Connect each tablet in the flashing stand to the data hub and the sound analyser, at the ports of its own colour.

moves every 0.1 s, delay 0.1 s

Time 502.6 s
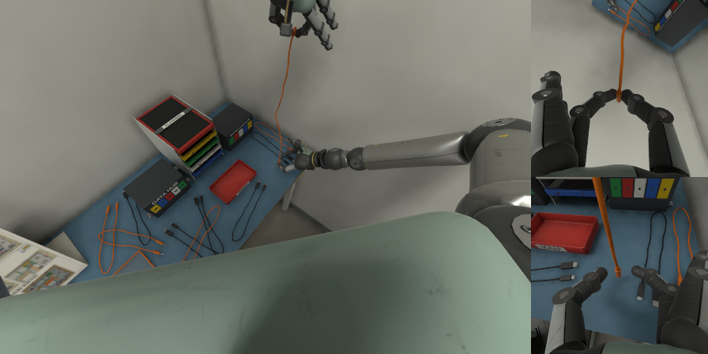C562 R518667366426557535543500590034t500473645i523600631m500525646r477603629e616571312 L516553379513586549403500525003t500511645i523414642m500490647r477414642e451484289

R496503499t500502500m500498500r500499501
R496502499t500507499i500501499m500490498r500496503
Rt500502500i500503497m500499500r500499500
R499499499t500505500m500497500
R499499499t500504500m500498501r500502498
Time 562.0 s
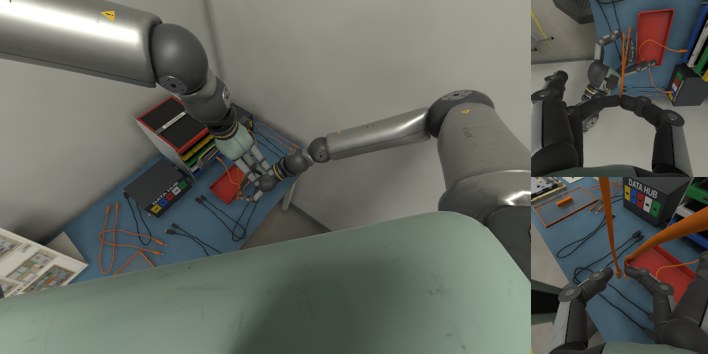C562 R480654322421558480475500597014t500482645i523603629m500514647r477602629e598567326 L486607326515598514432500573000t500509630i523422645m500494631r477413641e410505297

Rt500504500m500495500
Rt500504500m500495500
Rt500504500m500495500
Rt500502499i500500501m500495498
Rt500508497i500497503m500486494r500496503
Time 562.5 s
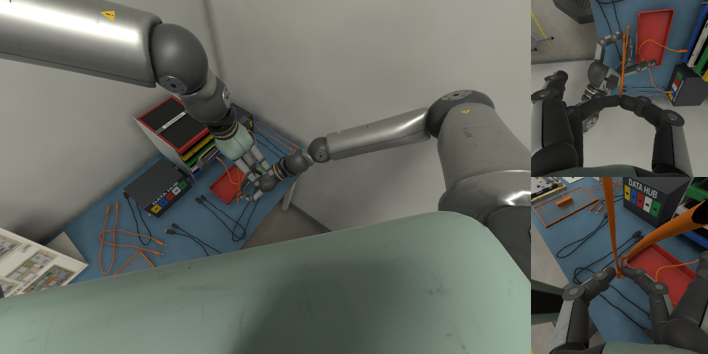C562 R480654322421558480475500597006t500486645i523603629m500510648r477602629e598567326 L486607326515598514432500573000t500509630i523422645m500494631r477413641e410505297

Rt500514494i500494505m500478489r500494505
Rt500516493i500494505m500477487r500494505
Ri500494505m500477488r500494505
Ri500494505r500494505
Ri500493505r500493505
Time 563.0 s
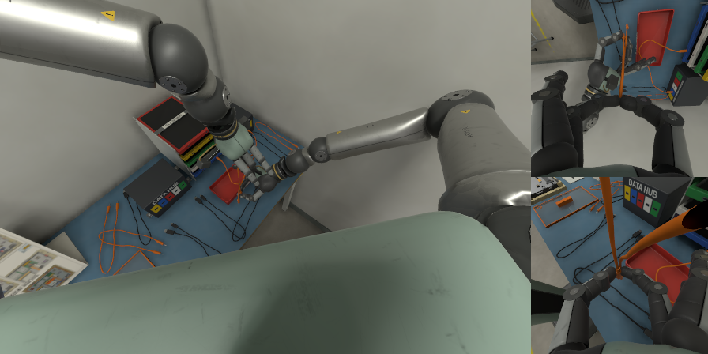C562 R480654322421558480475500597003t500487645i523596634m500508647r477595635e598567326 L486607326515598514432500573000t500509630i523422645m500494631r477413641e410505297

Ri500493505r500493504
Ri500493504r500493504
Ri500493504r500493504
Ri500494504r500493504
Ri500494503r500493504
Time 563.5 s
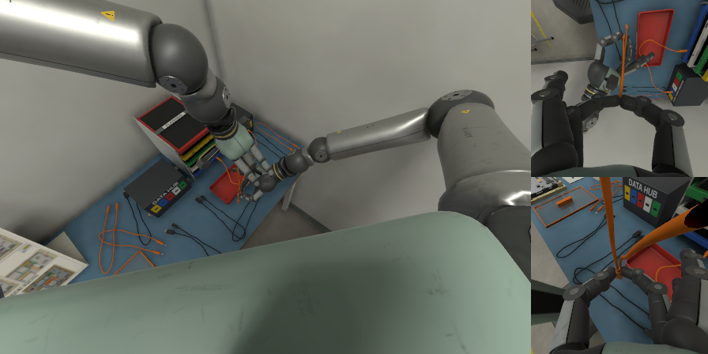C562 R480654322421558480475500597003t500487645i523586641m500508647r477585642e598567326 L486607326515598514432500573000t500509630i523422645m500494631r477413641e410505297

hold
R499499498 L497500499
R499496498502498497500i500497501 L490501499500504501500
R499492499503497494500 L482503499500508502500
R498489500504496492500 L474505500500511503500
